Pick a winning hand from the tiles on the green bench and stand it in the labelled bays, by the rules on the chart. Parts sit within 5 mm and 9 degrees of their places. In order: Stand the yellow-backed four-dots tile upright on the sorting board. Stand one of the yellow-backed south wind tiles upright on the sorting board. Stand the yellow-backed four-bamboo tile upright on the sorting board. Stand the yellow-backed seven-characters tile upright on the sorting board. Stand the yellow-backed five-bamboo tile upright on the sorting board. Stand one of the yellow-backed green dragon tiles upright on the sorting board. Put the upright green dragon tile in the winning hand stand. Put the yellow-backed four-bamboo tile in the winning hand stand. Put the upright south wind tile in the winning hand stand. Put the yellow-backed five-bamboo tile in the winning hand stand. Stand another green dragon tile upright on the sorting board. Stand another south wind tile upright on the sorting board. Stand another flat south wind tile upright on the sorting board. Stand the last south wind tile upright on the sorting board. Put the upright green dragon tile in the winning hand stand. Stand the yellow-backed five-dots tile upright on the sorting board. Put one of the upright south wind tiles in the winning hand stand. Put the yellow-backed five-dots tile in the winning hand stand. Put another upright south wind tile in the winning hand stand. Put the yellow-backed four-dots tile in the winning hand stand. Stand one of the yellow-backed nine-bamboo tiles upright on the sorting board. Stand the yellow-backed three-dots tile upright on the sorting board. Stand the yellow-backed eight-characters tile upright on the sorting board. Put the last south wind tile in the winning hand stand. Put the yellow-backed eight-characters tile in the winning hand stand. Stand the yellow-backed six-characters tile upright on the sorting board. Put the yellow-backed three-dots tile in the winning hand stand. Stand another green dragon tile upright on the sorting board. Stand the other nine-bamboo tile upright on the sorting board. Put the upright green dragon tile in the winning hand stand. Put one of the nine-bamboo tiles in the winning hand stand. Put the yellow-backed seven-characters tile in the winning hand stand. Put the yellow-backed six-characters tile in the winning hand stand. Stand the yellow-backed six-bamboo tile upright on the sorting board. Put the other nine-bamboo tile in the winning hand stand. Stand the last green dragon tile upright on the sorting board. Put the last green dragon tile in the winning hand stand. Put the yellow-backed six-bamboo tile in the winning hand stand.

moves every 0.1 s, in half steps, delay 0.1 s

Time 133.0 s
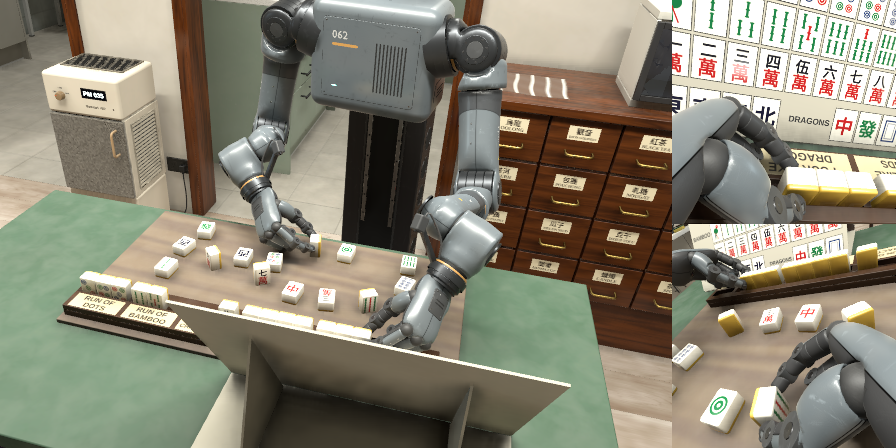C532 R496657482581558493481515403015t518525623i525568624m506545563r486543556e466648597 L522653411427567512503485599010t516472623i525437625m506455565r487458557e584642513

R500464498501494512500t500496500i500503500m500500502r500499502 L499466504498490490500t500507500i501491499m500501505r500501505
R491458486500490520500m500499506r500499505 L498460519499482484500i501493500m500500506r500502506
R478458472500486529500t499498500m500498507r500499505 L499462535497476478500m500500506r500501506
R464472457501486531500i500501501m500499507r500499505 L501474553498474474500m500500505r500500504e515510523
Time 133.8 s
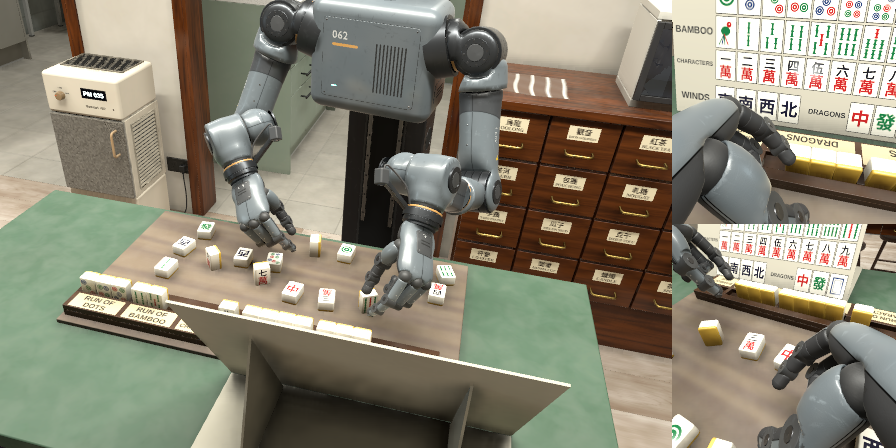C532 R484647469558581504493510401021t517520623i526572625m506543574r487541565e451643574 L523644426446584493472491596021t516480623i526427625m506457574r487460566e585645521

R461506451494486530500m500500501 L501522559505476474500e511500506
R474506467493488526500 L501518541506480478500e503498493
R488504480494490522500 L501512524507484484500e490498490
R494502491 L499506513504490491500
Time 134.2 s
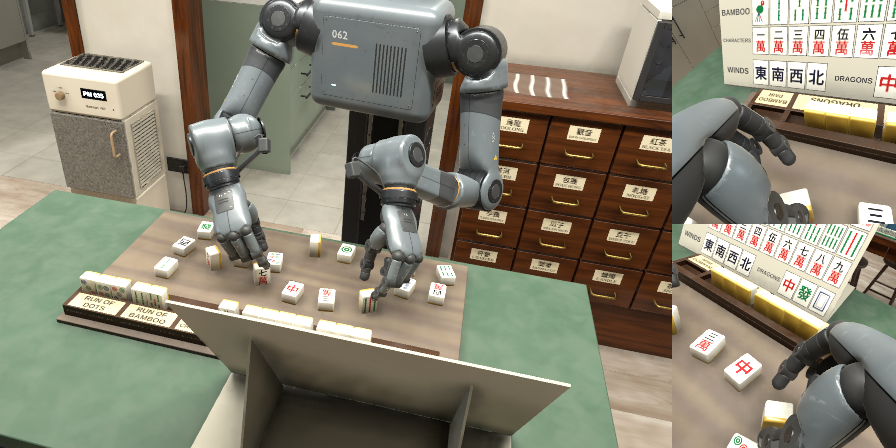C532 R474649458538592507503506400021t517520623i526572625m506544575r487540567e444636562 L524647439464592487453495588021t516480623i526428625m506457574r487460566e586646524

R498502498499500504500 L499502504
R500500502
hold
R500502500t500502500i500496500 L500502500t501498501i500503500
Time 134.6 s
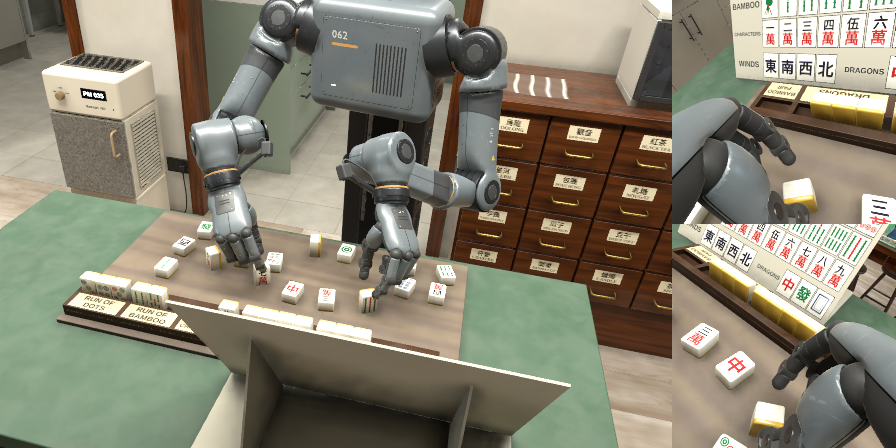C532 R473649457533594506504505400021t517520623i526572625m506544575r487540567e443636561 L524648441468594487449495586021t516480623i526428625m506457574r487460566e585646523

R500514500t500508500i499491500 L500516500t500492501i499509500
R500526500498500498500t500512500i499489500 L500528500t500488500i499512500
R502526500i500494499 L500528500t500496499i500504499
R502520500t500503500i500496499 L500520500t501492498i499508498m500500499r500500499
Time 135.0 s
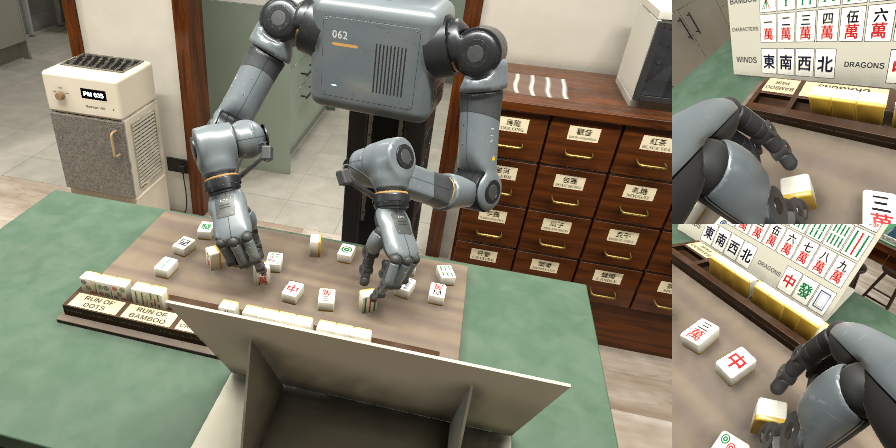C532 R473652457533594505504504400011t517527623i525565625m506544575r487540567e443636562 L524652441468594487449495586011t516473624i525435625m506457574r487460566e586646524

R500512500i499495499 L500512500t501498499i500504499m500499500r500500501
Rt501504498i499490497m500500498r500500498 Lt501493499i499509498m500500499r500500499
Rt501510497i499487496m500500497r500500497 Lt501489497i499512496m500500497r500500497
R500500500t501513497i499488496 L500500500t501487497i499513496
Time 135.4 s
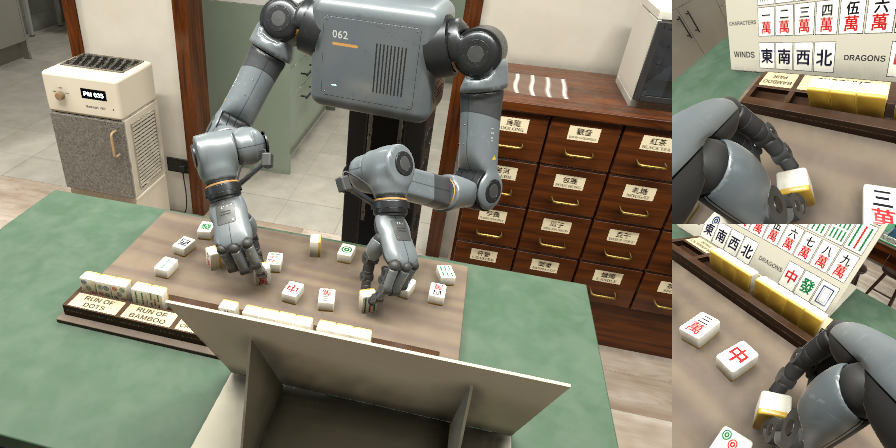C532 R474655457534594505504504400008t517528624i525561625m506544575r487540566e444637563 L524654441468594487449495586007t517471623i525438625m506456574r487460566e586646525

R500486500500502500500m500500497r500500497 L500486500502504500500m500500497r500500497
R498468498500508500500m500500497r500500497 L503468495500510500500m500500497r500500497
R491446486500514500500t503512497i499488496m500500497 L513456475500520500500t503488497m500500497
R483434471500520500500m500500497r500500497 L526458449500530500500m500500497r500500497
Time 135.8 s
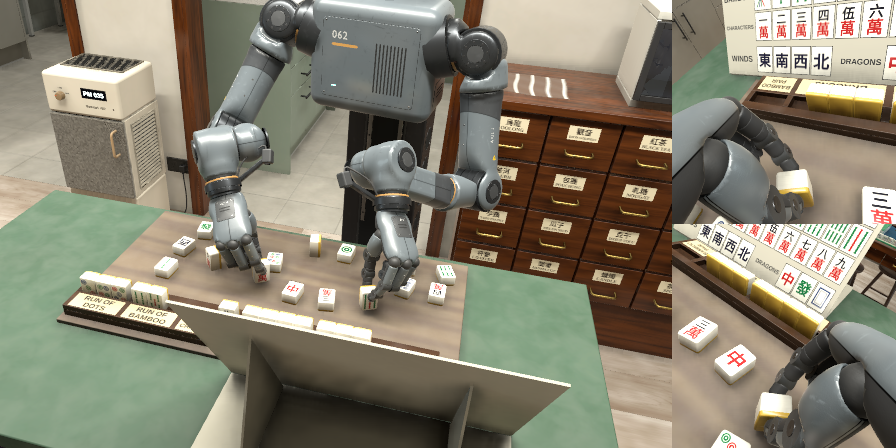C532 R473652457534594504501504400006t515529623i525560625m506544571r487540562e444637563 L524651440468594488452495588006t515470623i525439625m506456570r487460562e586646524

R471442451500530500500 L538474428500532500500
R462460437500536500500t504512497m500500497r500501497 L545492416500532500500m500500497r500499497e537476455
R453480426500536502500 L546500412498534500500
R451496425500536502500m500500497r500501498 L544502413498532500500
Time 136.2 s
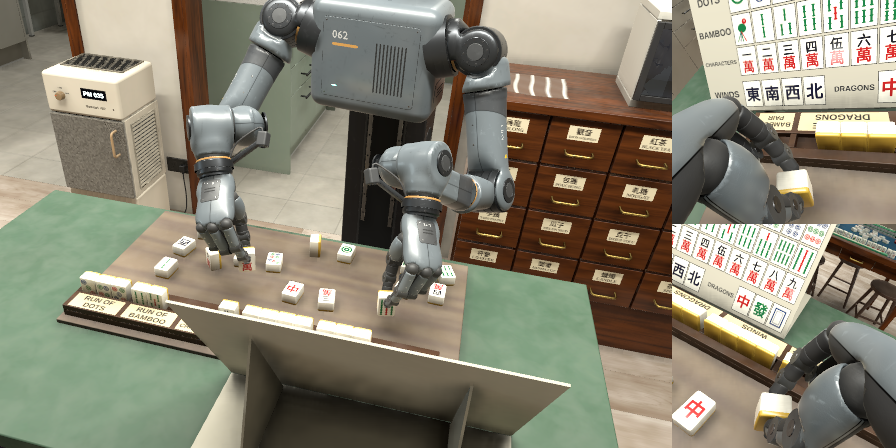C532 R467640447534594497480504402006t515529623i525560625m506544567r487540559e444632553 L532645426466594496474494596006t515470623i525439625m506456567r487460559e592642515

R457508434500532500500 L540506422498528500500m500499498r500499499
R466514446498526500500 L537510433498524500500
R478510464498518500500m500501498r500501499 L527510453498518500500
R487506478498510500500 L516506472498510500500
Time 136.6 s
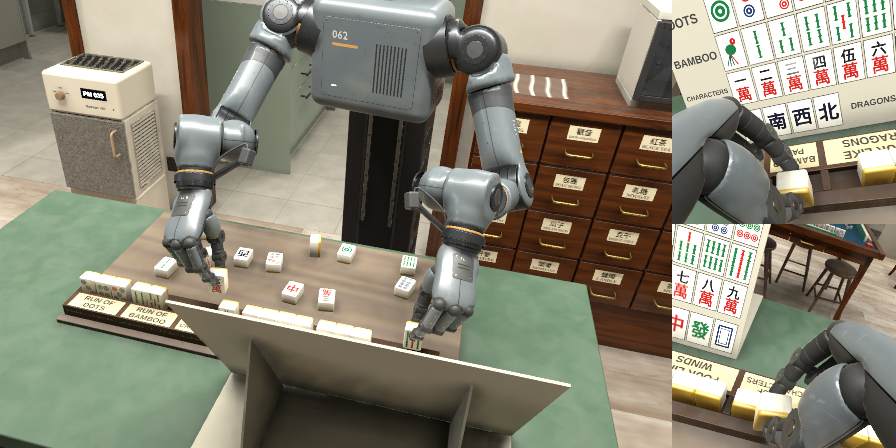C532 R458641432532594490458505409006t516529623i525560625m506544565r487541557e446627543 L541646409466594503496495600006t515470623i525439625m506455564r487458557e597635505

R494502491 L508502488
R496502499500502502500 L500500498500500500500
hold
hold
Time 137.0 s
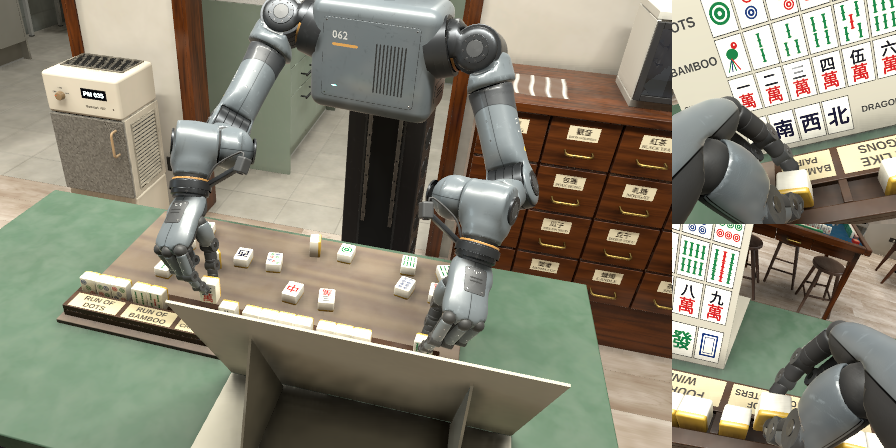C532 R456642429531594489454505411007t516529623i525560625m506545563r487542556e447626541 L543647405466594505501495600006t515470623i525439625m506455564r487458557e598634503

R502500500 L502500500
hold
R502498500500502498500 L502502500500496500500t504488497r500499499
R502500500498506498500 L504504499502490502500
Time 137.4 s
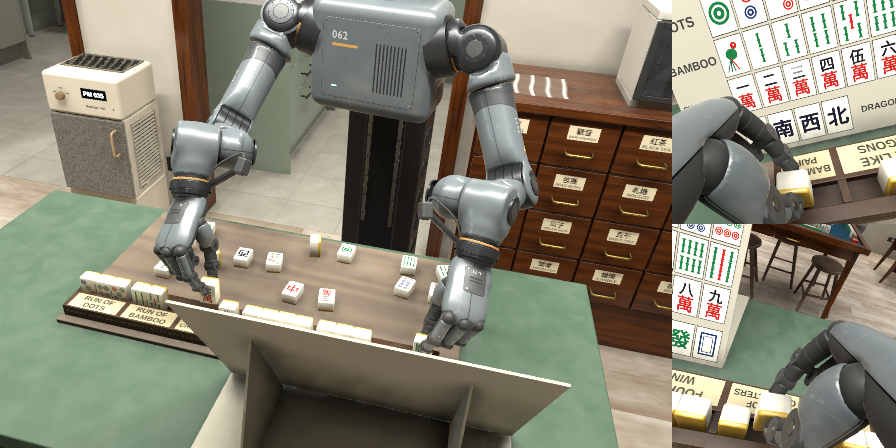C532 R456642429531594489454505412007t516529623i525560625m506545563r486542556e447626541 L543647405466594505501495600006t515470623i525439625m506455564r487458557e598634503

R500508500498508498500 L504506499502490502500
R500520500 L502510500
R500530500 L500512502
R502540500 L502510500
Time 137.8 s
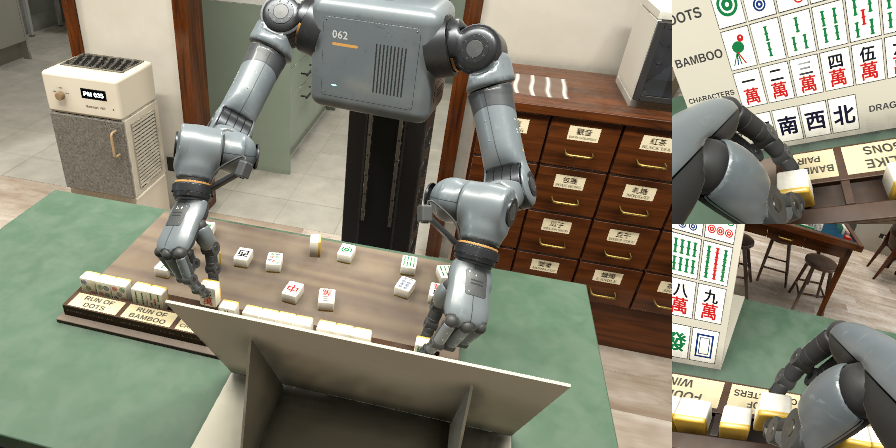C532 R456644428532594486450504414007t516529623i525560625m506545563r486542556e448627542 L543649405465594504496494600007t516470623i525439625m506455564r486457556e597634504

R502538500 L502508500
R502530502 L502508500
R504516501500500500500 L502506500
hold
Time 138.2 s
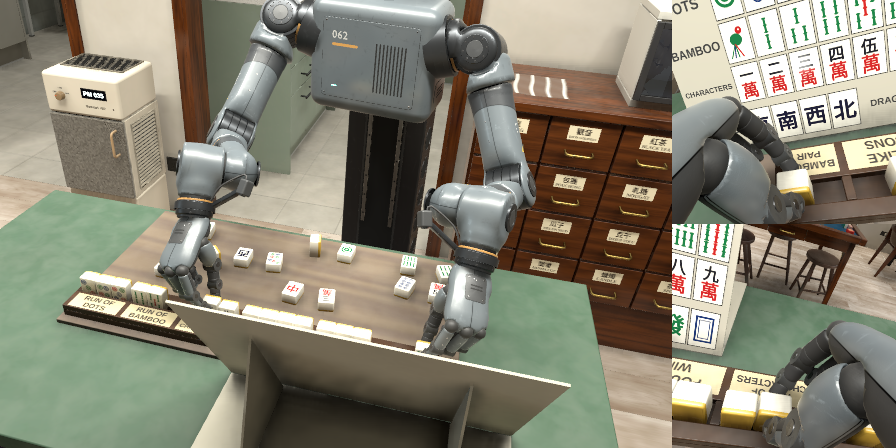C532 R456652428532594486450504414007t516529623i525560625m506545563r486542556e449629544 L544651405465594504496494600007t516470623i525439625m506455564r486457556e597635505

hold
R500504498t503509497i499491497 Lt502491498i499509497
Rt501503499i500497499 L500506500t501497499i500503499
Rt500499500i500501500 L500504500t500501500i500499500
R500502500t500499500i500501500 Lt500501500i500499500
Rt500498500i500502500 Lt500502500i500498500
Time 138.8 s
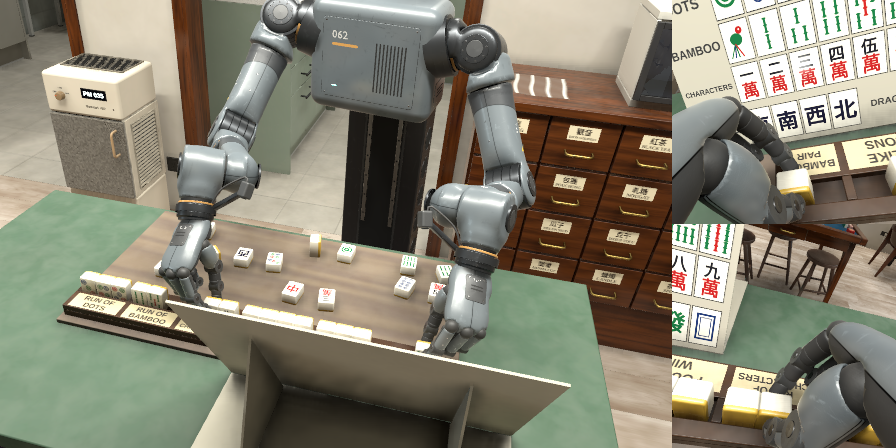C532 R456652428532594486450504413008t516528623i525561625m506545563r486542556e450629544 L544651405465594504496495600008t516471623i525438625m506455564r486457556e597635505

R500498500t500498500i500502500 L500500500t500502500i500498500
R500488500500502500500t500495500i500507500m500500502r500499502 L500488500500506498500t500506500i500493500m500500502r500501502
R500476502500504500500t501493500i501509500m500500506r500499505 L500476502499512496500t500511500i501489500m500501506r500501505
R501472506500506500500t501495500m500499508r500498507 L502470508499522494500t501509500i501490500m500500506r500503506
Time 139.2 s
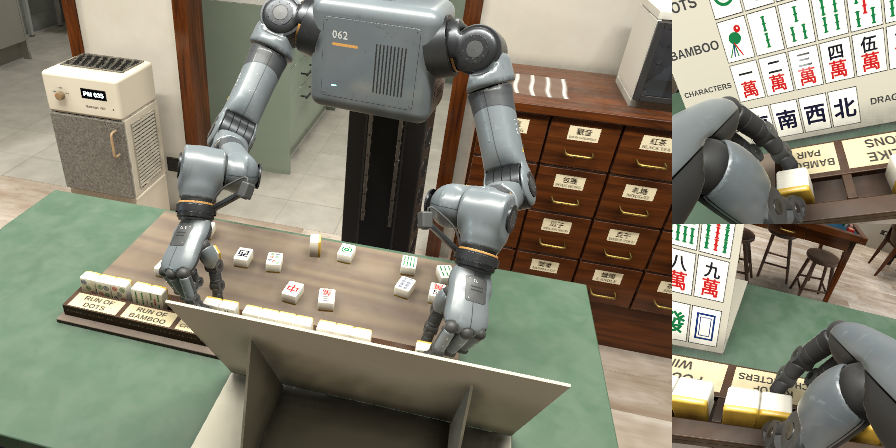C532 R456652428532594486449505414013t516525623i525565625m506545563r487542557e450629544 L544650405466594504497494600013t516474623i525435625m506455564r486457557e597634504

R499474513500508500500m500499508r500499506 L503472516498530492500m500500506r500502507
R496484521500512500500r500500505 L507482525496534493500m500500506r500501505
R496494528500516500500m500500504r500500503 L510494535496534493500i500499500r500500504
R495500536502520500500r500500502 L512498545496534493500
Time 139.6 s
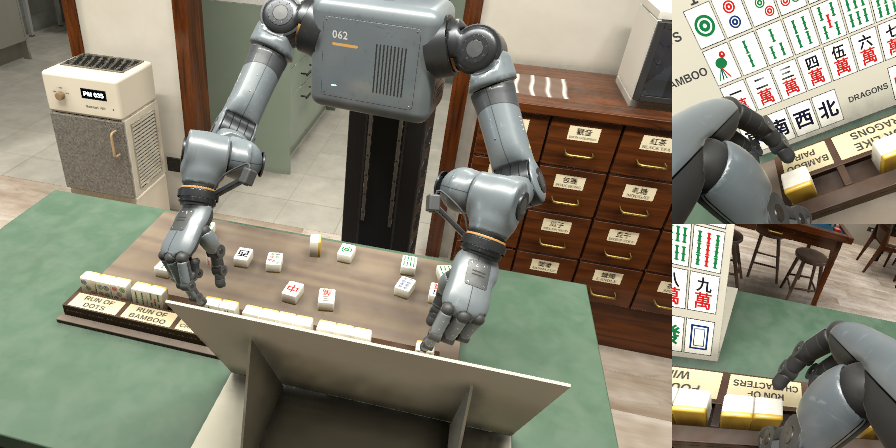C532 R456646431531594484444504417021t517520623i526572625m506543573r487540564e450630545 L545645408472596509518496598026t517483623i526425625m506456572r487460564e601632503

R495500542502522502500 L514498554496534493500
R492500549500524502500 L518498566494532493500
R491500555500528500500 L522500575494532493500
R494502559502528500500 L526498582494534493500
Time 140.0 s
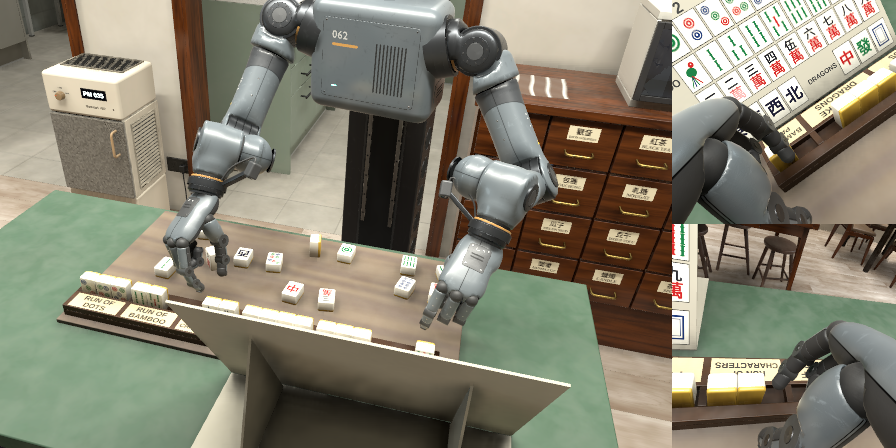C532 R455646440527594480431504428021t517520623i526572625m506544575r487540566e451635551 L548645420481598511542498591026t517483623i526424625m506456574r487460566e610632509

R493502561502528502500 L525498585494534493500
R493502561502528502500e507520540 L527500584495534495500
R493500561502528500500 L525500585495534495500
R492500557502526500500 L523498579495534495500
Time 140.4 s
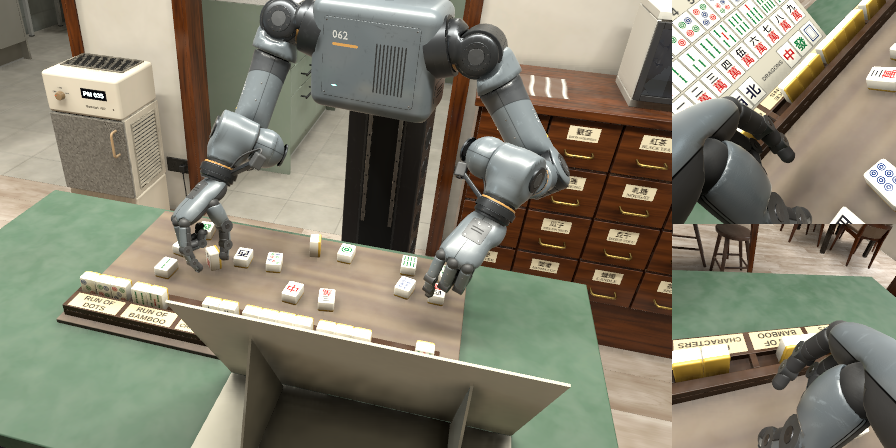C532 R453646453522594474417505445021t517520623i526572625m506544575r487540566e454640560 L554645438489599509563500577026t517483623i526424625m506456574r487460566e620633521

R493502551502524502500 L520500571493534495500
R495504542502520502500 L518506562493534497500
R496506536502516500500 L515514550493532497500
R496510528502514500500 L511526541493532497500
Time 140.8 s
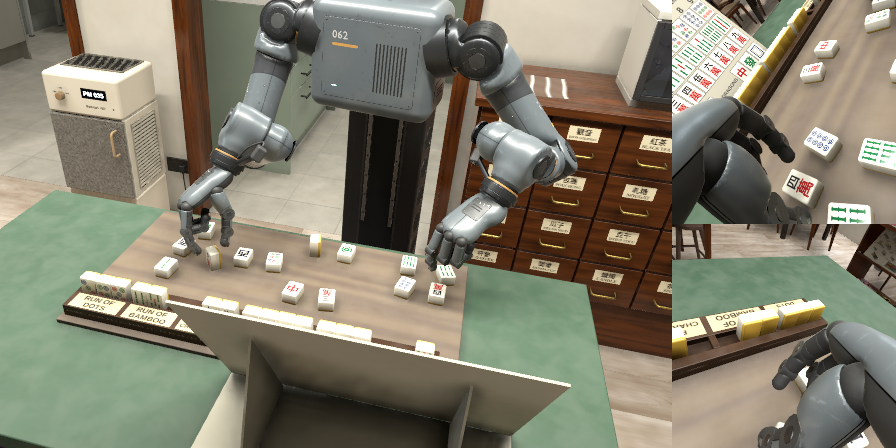C532 R451646464517594471408505461021t517520623i526572625m506544575r487540566e457643567 L559645454494600505581502558026t517483623i526424625m506456574r487460566e627631534

R496514521500510500500 L509534531493532497500
R497512515500506500500 L507528521494528499500
R498508509500504500500 L503518514496522499500
L501508506498512500500
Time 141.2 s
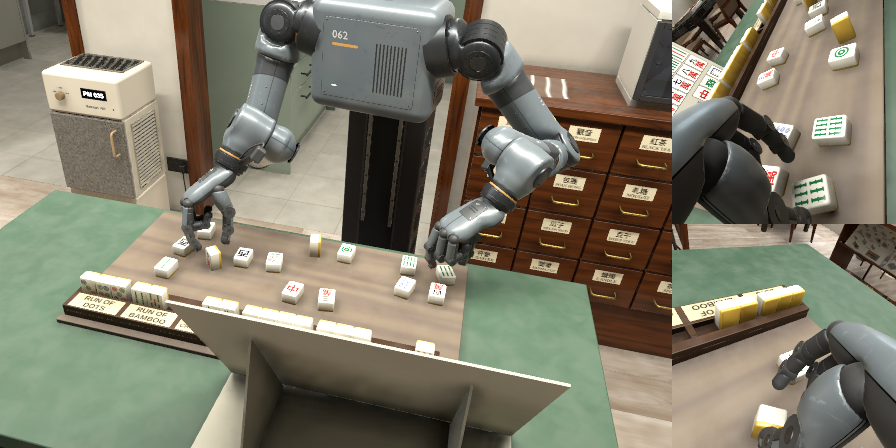C532 R450649469515594470405505469021t517520623i526572625m506544575r487540566e458645571 L561651461496600500593503537026t517483623i526424625m506456574r487460566e631629540

L500502502500504500500
L500500500
hold
R500502500t500502500i500497500 L500502500t500497500i500503500
R500514502500504500500t500508500i499492500 L500514500t500492500i499508500
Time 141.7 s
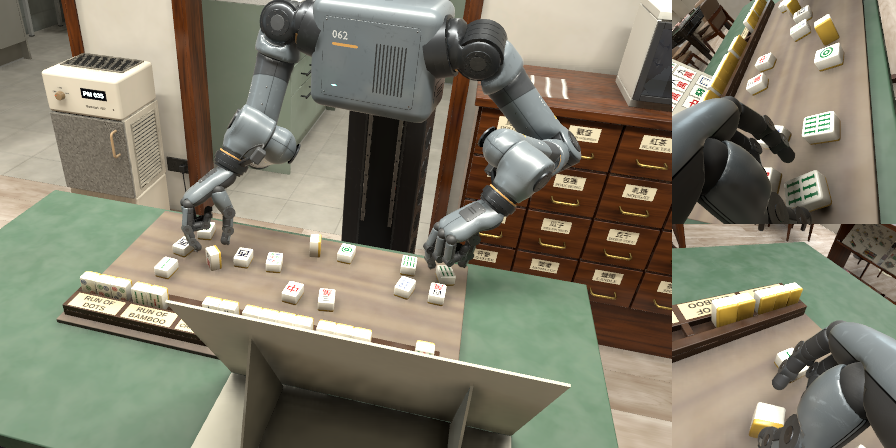C532 R450649470515594470405505470021t517520623i526572625m506544575r487540566e458645571 L561652462497600499595503532026t517483623i526424625m506456574r487460566e631629540

R500526502t500512500i499489500 L502524500t500494500i500506500
R502526500500504500500t500502500i500498500 L502524500t500495500i500504499r500500499
R500518500t500506499i499494498m500500498r500500499 L500520500t500500501i500502500r500500501
R500510500t500501500i500496499m500501500r500500501 Lt500497500i500504500
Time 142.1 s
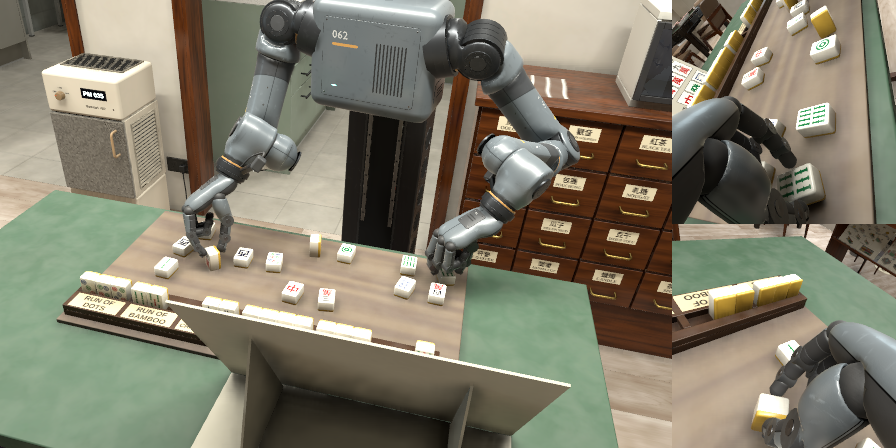C532 R450654470514594470404505472009t517528623i525564625m506544575r487540566e460646573 L561656462497600500595503532017t517477623i526431625m506456574r487460566e631629542

Rt500506499i499491498m500500498r500500499 L500502500t500496500r500500501
R500502502t501510497i499488497m500500497r500500497 L500500500t500497500i500502500
R500500502t501512496i499488496 L500498500t500495499i499504499r500500499
R500484500500494500500t502513496i499488496m500500497r500500497e487496497 L500488500500502500500t501490497i499509497m500500497r500500497
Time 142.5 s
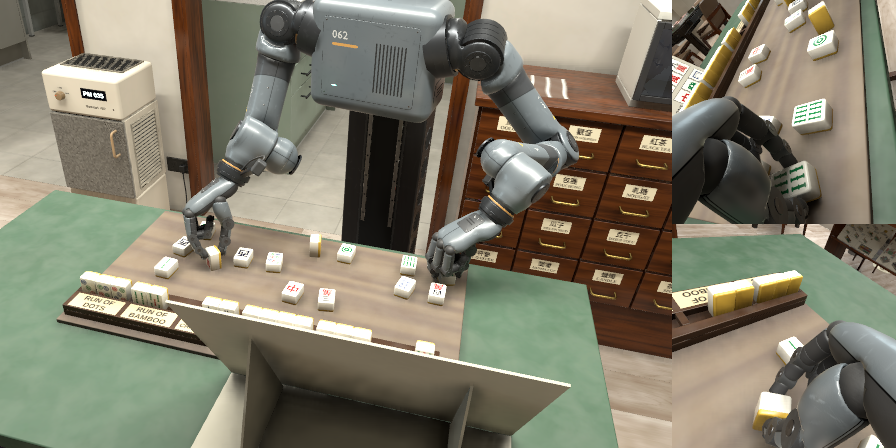C532 R450655470514594469404505473007t516529623i525561624m506544573r487540565e460646573 L561658462497600499595503532014t517475624i525433625m506456574r487460567e631629542

R499466496500486500500t502512497m500500497r500500497 L498474498500506500500t501487497i499512496
R497456484500476500500t503512497m500500497 L485468499500512500500m500500497r500500497
R495458468500468500500m500500497r500500497 L471470500500518500500t502488497i499512496m500500497r500500497
R495474450500466500500 L453482498500526500500m500500497r500500497
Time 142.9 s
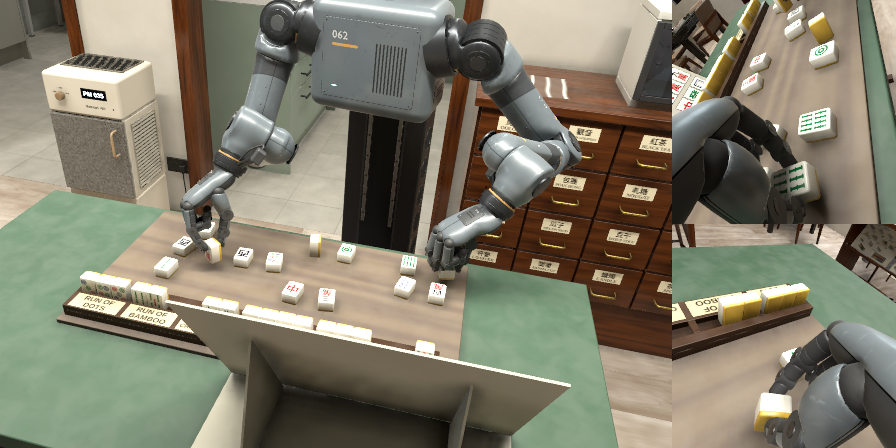C532 R450649469517594471407505463006t515529623i525561624m506544569r487540561e456645571 L560653462497600499596503528012t516473623i525435624m506456572r487460564e631629539

R494492436500466500500m500500497r500501497 L436494498500532500500t503488497i499512497m500500497r500500497
R493500420498466500500 L423500494500534500500
R495500409498466500500 L413500496500536500500m500500497r500500497
R494502407498466500500t504512497m500501498r500501499 L411502497500536500500e447508426
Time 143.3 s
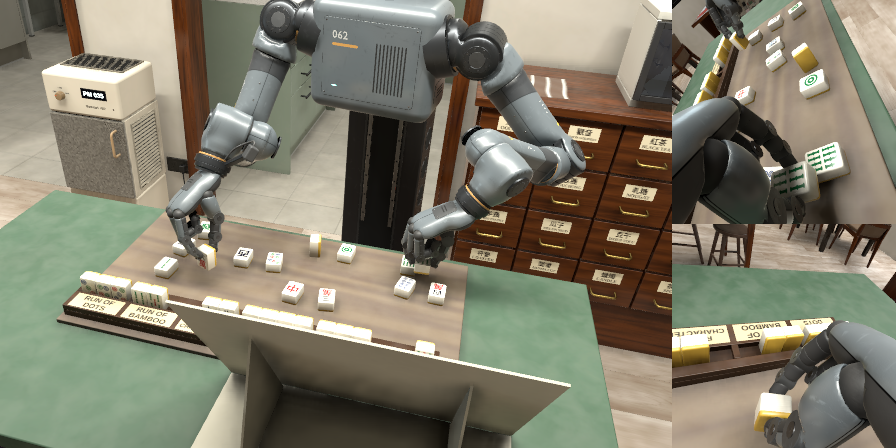C532 R449646455523594477420505440006t515529623i525561624m506544565r487541558e451640562 L547651461497600500600503505011t516473623i525435625m506456568r487460561e627628525

R493504413498466498500 L418506497500532502500
R494508428498466498500 L432514498500526502500m500500497r500499498
R496510444498466500500 L447520499500522500500
R498508462498470500500 L465516499500514500500
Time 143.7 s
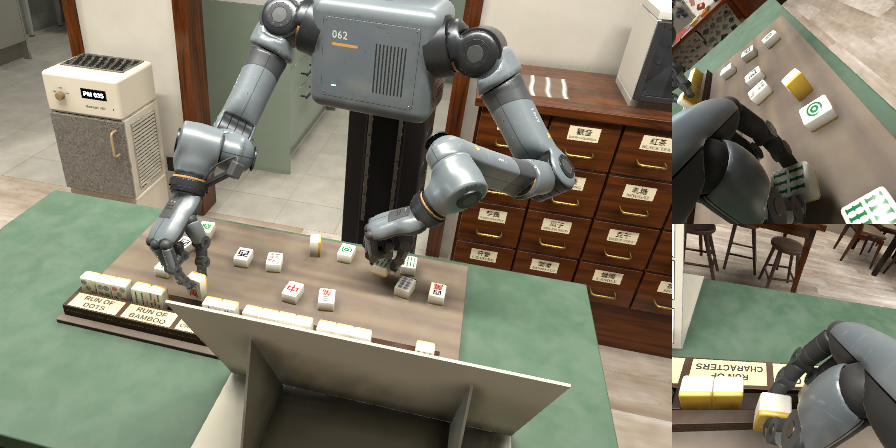C532 R448647436529594484439505421007t516529623i525561624m506545564r487542557e448632549 L529653461497600501598503480011t516473623i525435625m506456565r487460558e616629510

R497504478498478498500 L480510500498508502500t503488497i499512496m500499499r500498499
R498502490498488498500
L498500500
hold
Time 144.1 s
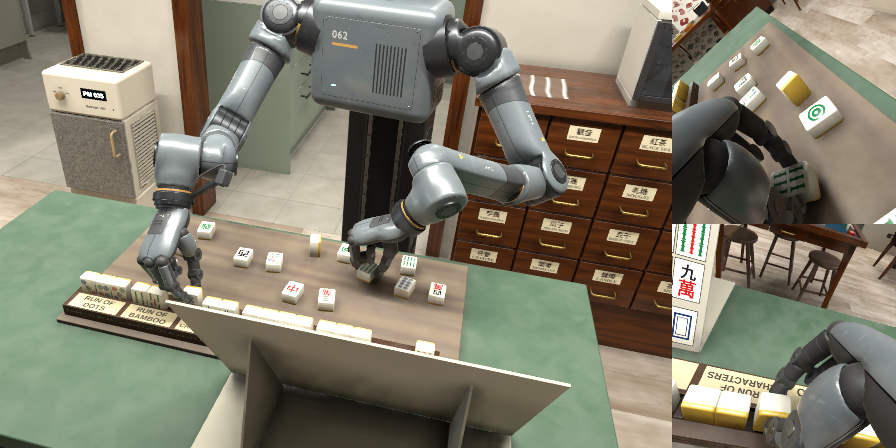C532 R448648430532594488454505411007t516529623i525561624m506545563r487542557e446628545 L523656460497600501596503473012t516473623i525435625m506455563r486458556e612630507

hold
hold
hold
R508502498500506502500 L500504502502496502500
R512506497500512502500 L500510502502492502500
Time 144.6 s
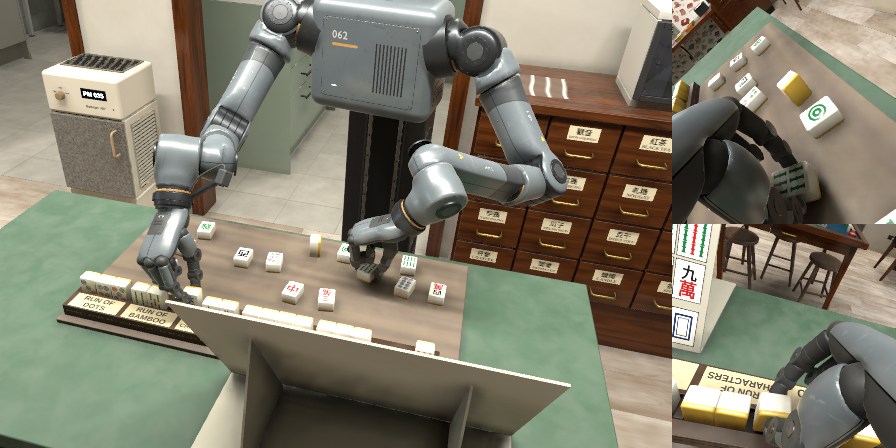C532 R448648430532594488454504411007t516529623i525561624m506545563r487542557e446628545 L523656460497600501596503473012t516474623i525435625m506455563r486457556e612630507

R508510498 L500510500502494502500
R502514500 L500506500
R498516500 L500504500
R498514500 L500504502
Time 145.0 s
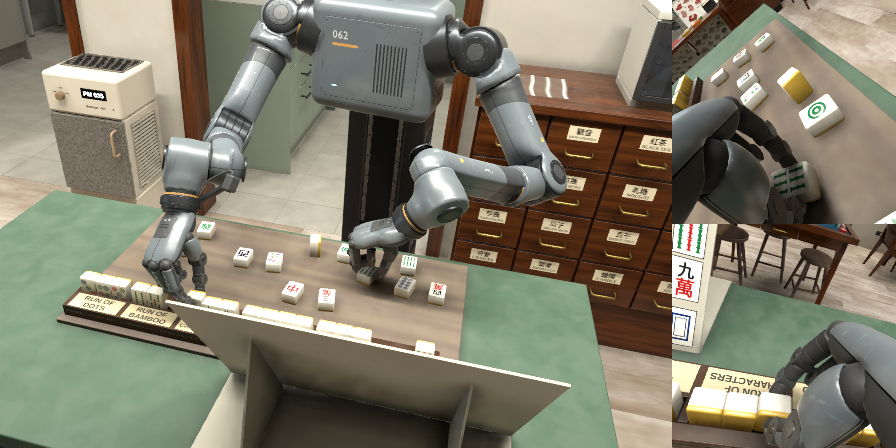C532 R449650430530594487449504414007t516529623i525561624m506545563r487542557e447629545 L523657461495600503597505477012t516474623i525435625m506455563r486457556e612631508

R500508500
hold
hold
hold
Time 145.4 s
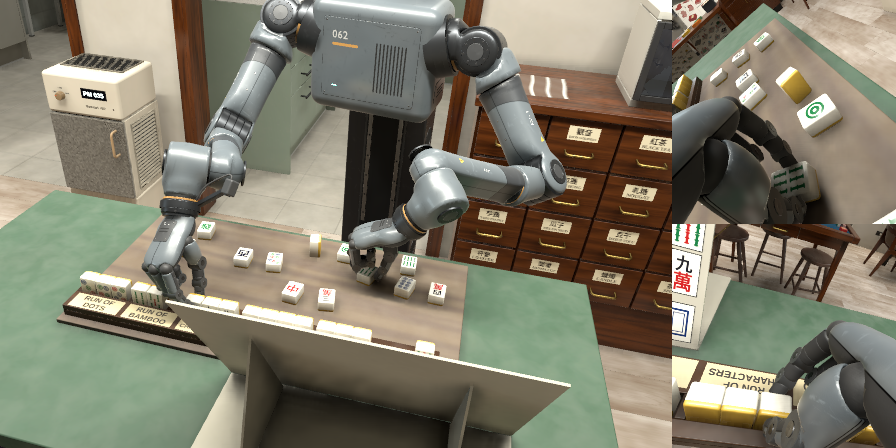C532 R449652430530594486449504414007t516529623i525560624m506545563r487542557e447629545 L523658461495600503597505477012t516473623i525435625m506455563r486457556e612631509

hold
L500502498t504488497
hold
hold
hold
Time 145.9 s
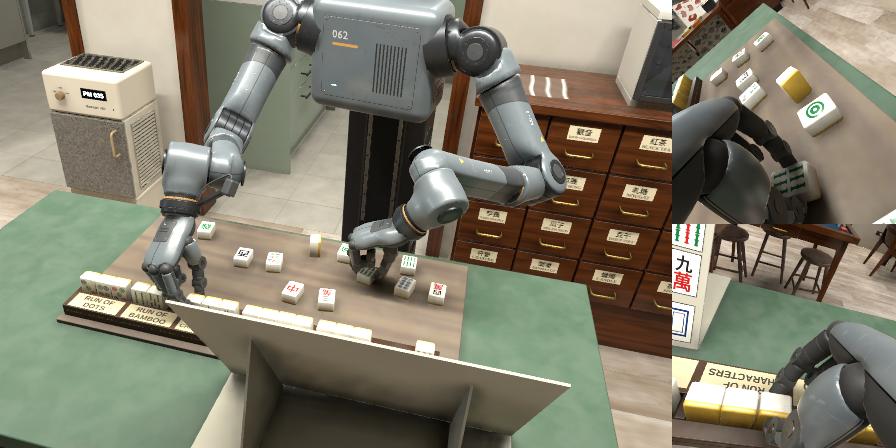C532 R449652430530594486449504414007t516529623i525560624m506545563r487542557e447629545 L523658461496600502597505477012t517474623i525435625m506455563r486457556e612631509

R500506500t501506499i499494498 L500504498t501494499i499506498
Rt501500500i500499500 Lt499500500i500501500
Rt500499500i500501500 Lt500501500i500499500
R500504500t500498500i500502500 L500502500t500502500i500499500
Rt500498500i500502500 Lt500502500i500498500
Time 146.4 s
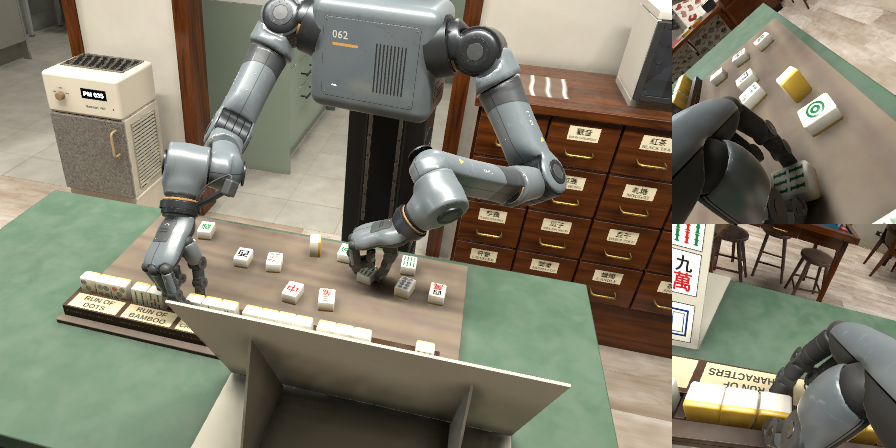C532 R449652430530594486449504414009t516527623i525562625m506545563r487542557e447629545 L523658461496600503597505477014t516475623i525433625m506455563r486457556e612631508

R500498500t500498500i500503500 L500498500t500503500i500497500
R500482500t500492500i501510500m500499504r500499504 L500486500494500501500t501507500i501492500m500501504r500501504
R500468500t500491500i501511500m500500506r500498506 L500476502489500505500m500502507r500501505
R502462502i501509500m500500506r500498506e489490494 L504472507480500511500m500501508r500501505
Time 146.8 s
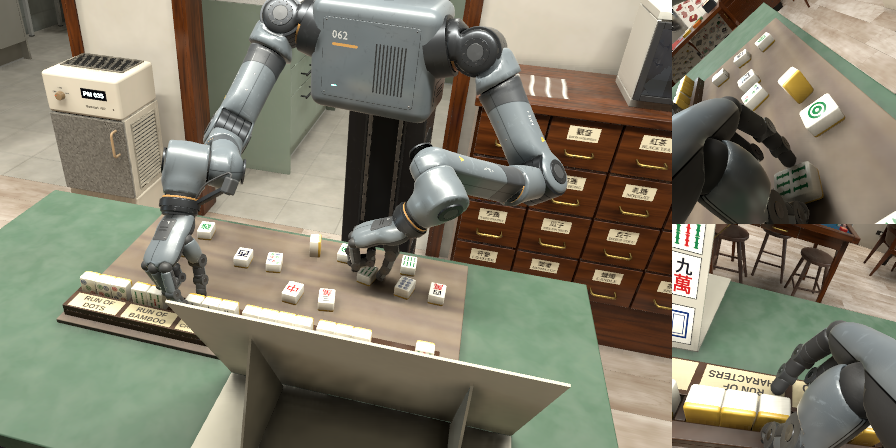C532 R449650430531594486449504414017t516523623i525569625m506544566r487541559e447629545 L523656460495600500597505477022t517480623i526428625m506456565r487458558e612631509

R502464502m500500506r500499505 L506474509470502515500t500502500m500500506r500501505
R500476500m500499505r500500504 L506484511467502517500m500499505r500501505
Rm500499504 L505496511467502517500r500501504
L505502513467502517500m500500502
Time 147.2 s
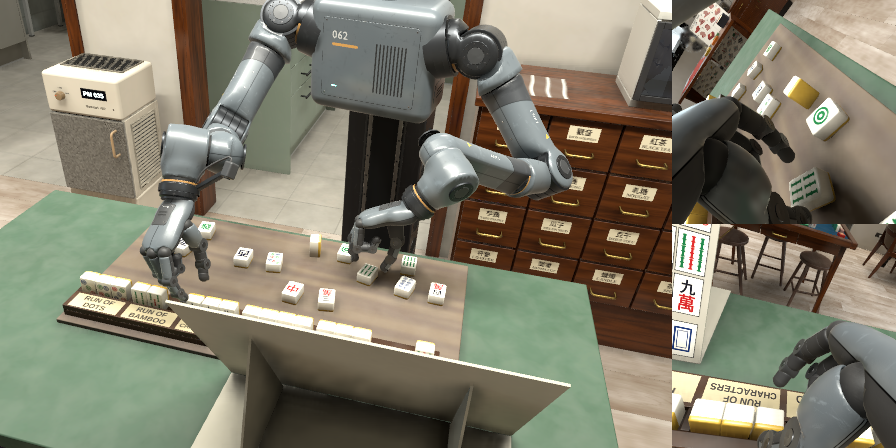C532 R449644430530594487449504414025t516517623i526575625m506544573r487540566e446627544 L524652462483596478596511474026t517483623i526425625m506456573r487459565e618632516

L507502513469500517500
Rm500500501 L506502511470500515500r500500501
L504502509474502514500
L504504507482502510500
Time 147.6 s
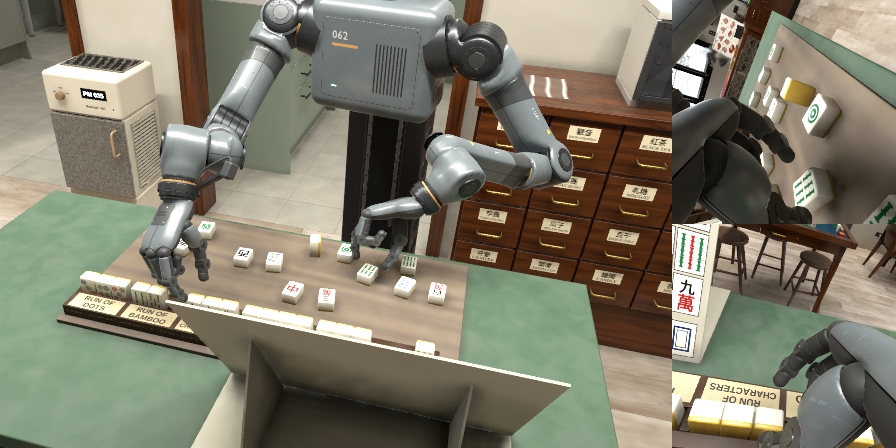C532 R449644430531594487449504414026t516517623i526575625m506543575r487540566e446627544 L525652463472586457594515470026t517483623i526425625m506456575r487460566e624633530

L503502503489500505500e502504526
hold
hold
hold
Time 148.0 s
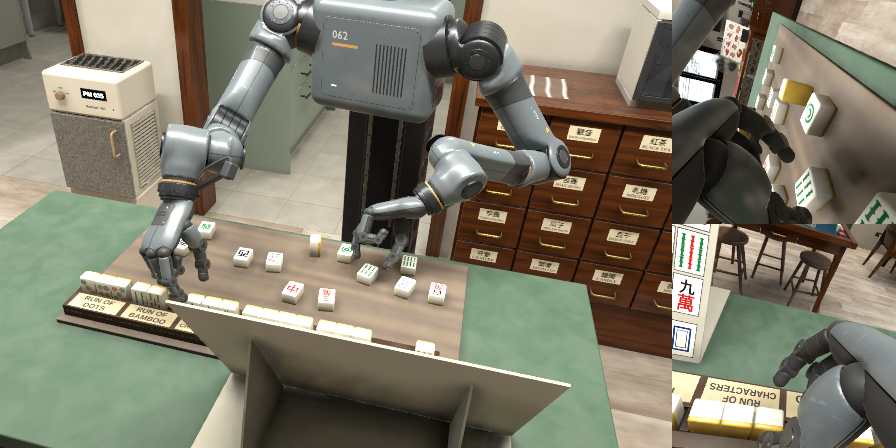C532 R449644430531594487449504414026t516517623i526575625m506543575r487540566e446627544 L525652464469582451594516469026t517483623i526425625m506456575r487460567e625634536

L500514500500500502500t500495500i500505500
L498526502500498502500t500489500i499510500
L498526502t500498500i500503500
L500518502t500495499i500504499m500500499r500500499
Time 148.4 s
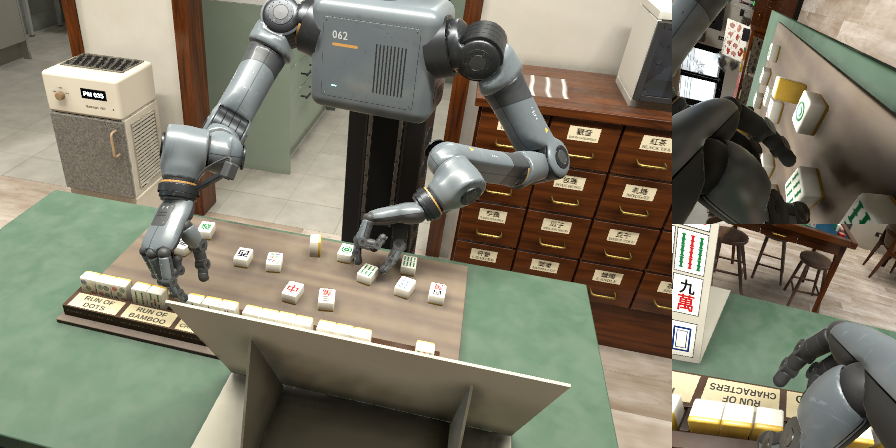C532 R449644430530594487449504414026t516517623i526575625m506543575r487540566e446627544 L525656464469581451594517469016t517477623i526431625m506456575r487460567e625634538

L500510500t499500500i500502500m500500501r500501500
Lt500497500i500504500r500501500
Lt500498501m500500501r500500501
Lt500496500i500499500
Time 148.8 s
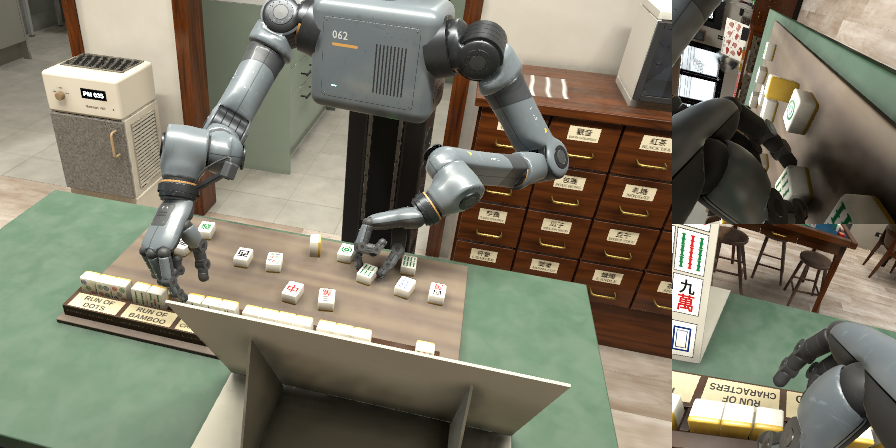C532 R449644430530594487449504414026t516517623i526575625m506543575r487540566e446627544 L525658464469581451594517469014t517476623i525433625m506456575r487460567e625634538

Lt501497499i500503499m500500499r500499500
L500498500t501493498i500508498m500500497r500500497
L500484498505498497500t501490497i499514496
L500466498513494493500t501489498i499512497m500500497r500500497
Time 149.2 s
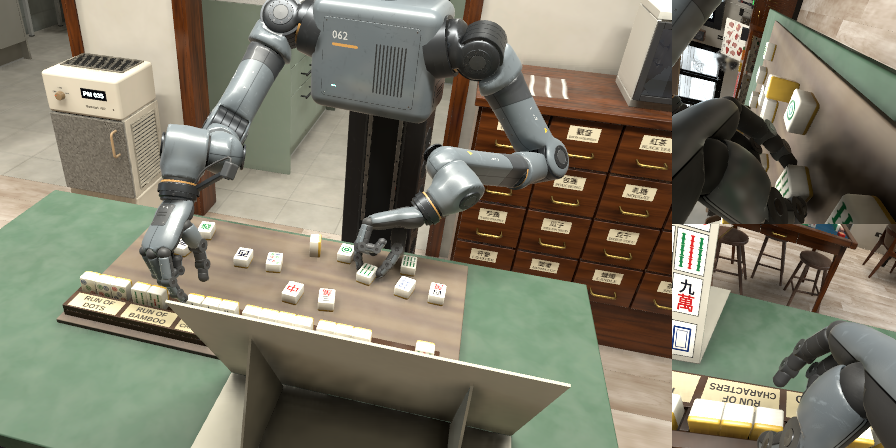C532 R449644430530594487449504414026t516517623i526575625m506543575r487540566e446627544 L525657464470582451594517470012t517474623i525434624m506456573r487460566e625634538

L493458495520488489500t501488498i499512497m500500497r500500497
L486462493526484486500m500500497r500500497
L478476493530484487500m500500497r500500497e459510441
L474492491532484487500t503488497m500500497r500500497
